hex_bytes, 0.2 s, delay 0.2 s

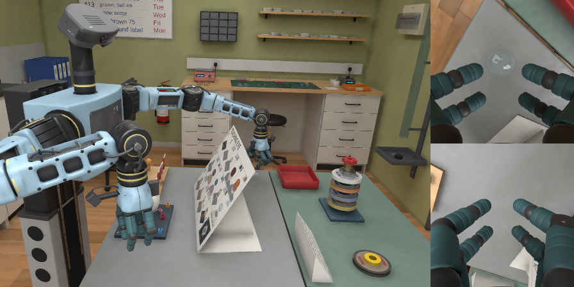R -156 439 601, 0 100 0, -50 0 87, 24, tips 19 -20 132, 19 20 131, -19 20 131, -19 -20 131. L 206 589 1339, 0 100 0, 60 0 -80, 36, tips 19 26 111, 19 -26 111, -19 -26 111, -19 26 111. Base. Camera 638, 1 34 94, 100 -3 0

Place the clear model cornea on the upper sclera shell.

800800800800800800C9E8008008008008008008008008008008008008037F6919800800800AC9800800800800800800800800800800800800800800800
